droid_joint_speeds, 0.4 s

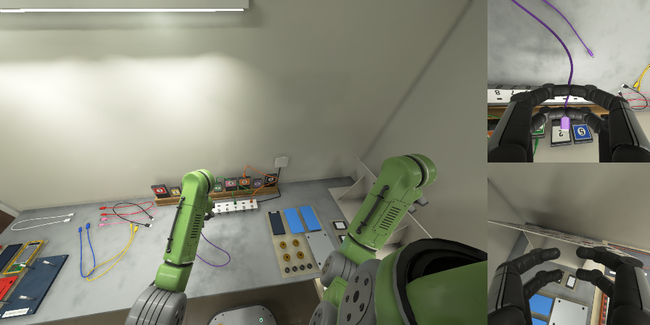R joints 46 -8 58 94 32 -136 159, 357 -594 326, 16 -62 -77, -97 -26 0, 21, tips 18 -19 130, 18 18 130, -18 18 131, -18 -18 130. L joints -19 -24 78 63 109 146 49, 471 115 176, 13 17 -98, -8 98 16, 0, tips 19 5 130, 18 -5 131, -18 -12 130, -18 3 130. Torso joints 805. Base. Camera 114 -14 806, 71 -11 -69, -15 -99 0

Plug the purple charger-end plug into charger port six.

[0.00, -0.01, -0.03, 0.02, -0.02, 0.04, -0.02, 0.84, 0.000, 0.000, 0.000, 0.000, 0.000, 0.000, 0.000, 0.000, 0.000, 0.000, 0.000, 0.000, -0.47, 0.17, -0.08, -0.41, -0.41, -0.39, -0.27, 1.00, 0.000, 0.000, 0.000, 0.000, 0.000, 0.000, 0.000, 0.000, 0.000, 0.000, 0.000, 0.000, 0.011, 0.000, 0.000, 0.000]
